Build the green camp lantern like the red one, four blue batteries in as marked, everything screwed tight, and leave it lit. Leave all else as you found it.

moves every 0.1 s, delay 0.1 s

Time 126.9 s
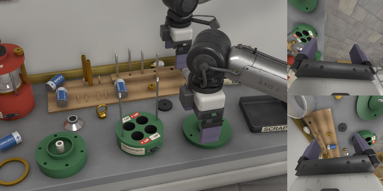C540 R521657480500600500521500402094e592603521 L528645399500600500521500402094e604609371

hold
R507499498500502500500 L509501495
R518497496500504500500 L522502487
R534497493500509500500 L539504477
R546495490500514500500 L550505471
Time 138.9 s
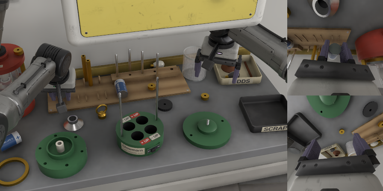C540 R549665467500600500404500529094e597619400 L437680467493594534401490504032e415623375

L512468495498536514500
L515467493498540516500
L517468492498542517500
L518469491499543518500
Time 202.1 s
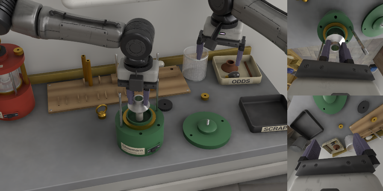C540 R549650467500600500404500529094e597604400 L494661435500600500599500487027e415596441

L500503500
hold
hold
L500503501
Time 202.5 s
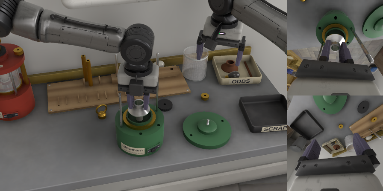C540 R549650467500600500404500529094e597604400 L494663435500600500599500487027e415597441

L500507501
L501508500
L501506500
L500504500
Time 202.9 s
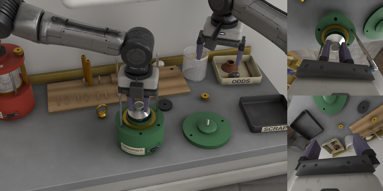C540 R549650467500600500404500529094e597604400 L494666435500600500599500488027e416597440

hold
hold
hold
L500505500
L500510500
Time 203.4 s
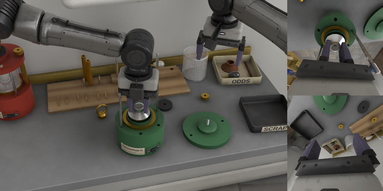C540 R549650467500600500404500529094e597604400 L494666435500600500599500487027e416597440

L500513500
L500512500
L500507500
hold
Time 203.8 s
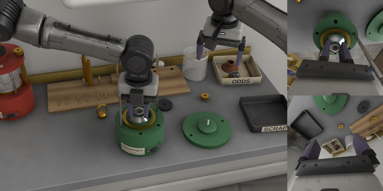C540 R549650467500600500404500529094e597604400 L494671435500600500599500487027e417598439

hold
L500500500500500500510
L500500500500500500509
hold
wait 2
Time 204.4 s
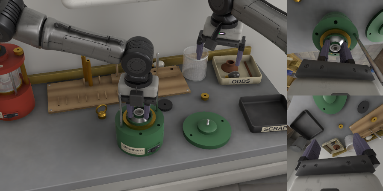C540 R549650467500600500404500529094e597604400 L494672435500600500599500487036e417598439

hold
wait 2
R490501508500498500460 L500486500
R478503518500494500460 L497472501500498500500
R465504529500490500460 L481467510500489500500
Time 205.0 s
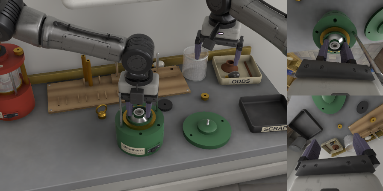C540 R545650470500600500403500525094e594607405 L494666435500600500599500488036e415597440

R459504535500487500500 L464471516500479500500
R454503538500484500460 L449481515500471500500e450488479
R454502538500483500460 L442492511500467500500
R455503537500483501460 L439500503500463500500
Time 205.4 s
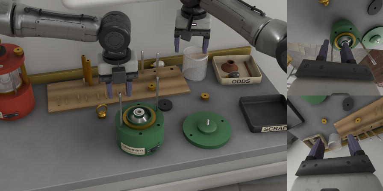C540 R527652486501600500400501504058e581612425 L475657441501600500596500526036e396592433

R456506536501483501468 L439502498500461500500
R461516533501485500500 L440505490500461501500
R468526527500488500500 L442506484500461501500
R482530515500492500500 L445507477500461500500
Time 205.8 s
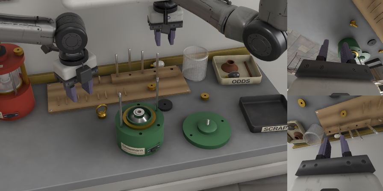C540 R510658500500600500402500482026e567611441 L450659438500600500566500575036e377584414

R494527504 L448508471500463500500
R500517498 L453510465500466500500
L459511463500471500500
L469509467500478500500
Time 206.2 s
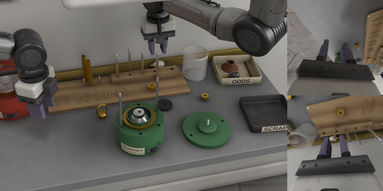C540 R508666501500600500402500478026e565611443 L429663424500600500522500598036e366574395

L480507475500486500500
L491504486500494500500
R501500501 L497501496500498500500
hold
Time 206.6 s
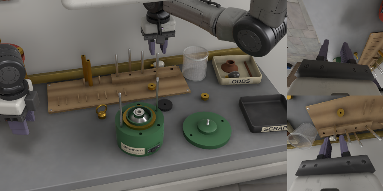C540 R509666501500600500402500479026e565611442 L424664417500600500509500600036e363570389

L501500500
R500501500
R500509500
R500517500
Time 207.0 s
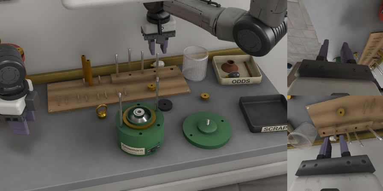C540 R509667501500600500402500479026e565611443 L424664417500600500509500600036e364570389

R500519500
R500516500
R500510500
R500504500
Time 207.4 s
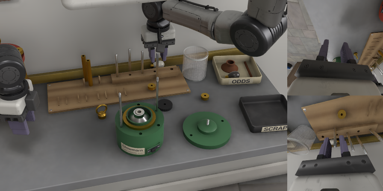C540 R509674501500600500402500479026e563611443 L424664417500600500509500600036e364570389

hold
R500499500500500501480
hold
R500500500500500500500
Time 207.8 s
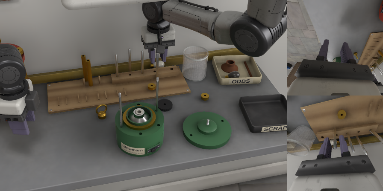C540 R509674501500600500402500479026e563611442 L424664417500600500509500600036e364570389

hold
hold
hold
hold
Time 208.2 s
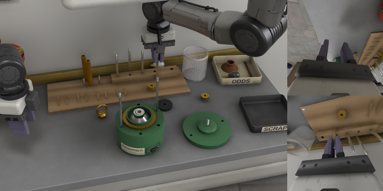C540 R509674501500600500402500479007e563611442 L424664417500600500509500600036e364570389

hold
R500500500500500500497
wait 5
R500488500
R500476499500498500500
R499467493500485500500
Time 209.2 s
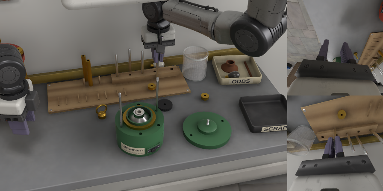C540 R509671501500600500402500478007e564611442 L424664417500600500509500600036e364570389

R496465485500471500500
R493470477500462500500
R492479471500457500500
R492485469499456500500
